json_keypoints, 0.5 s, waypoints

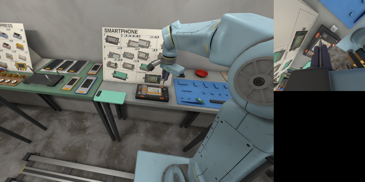R 451 115 101, 0 -1 -100, -69 -73 1, 7. Base. Head 8 46. Camera 20 196 427, 69 10 -72, 14 -99 0
{"arm": {"points": [450.8, 116.2, 220.6, 460.4, 124.7, 100.5, 441.8, 105.1, 100.6]}, "base": [0.0, 0.0, 0.000], "head": [0.141, 0.802]}

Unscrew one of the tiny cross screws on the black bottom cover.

{"arm": {"points": [452.1, 112.2, 220.6, 461.5, 109.0, 100.6, 441.9, 112.9, 100.6]}, "base": [0.0, -0.7, 0.000]}
